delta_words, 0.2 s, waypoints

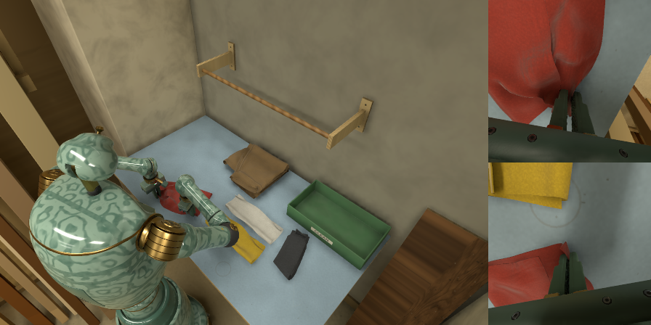R -272 1145 818, 1 100 0, -45 0 -90, 2. L -465 1144 931, -1 100 1, -69 0 -73, 8. Base. Camera 1158, -2 70 71, 100 2 0

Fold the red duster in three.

R down 1 tipaway 0 close 1 L right 1 down 3 away 2 tipaway 0 open 1 B500500500
